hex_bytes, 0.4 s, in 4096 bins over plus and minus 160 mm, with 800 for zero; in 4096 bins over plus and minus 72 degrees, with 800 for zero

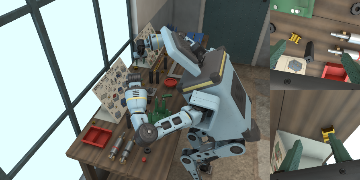R -26 1002 1637, -7 97 24, -97 -1 -26, 52. L -50 882 936, 0 100 0, -39 0 -92, 110. Base. Camera 1083, -4 62 78, 100 7 0

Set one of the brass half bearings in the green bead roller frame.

61295A8B780353A7FE86B800800800800800800000800800800
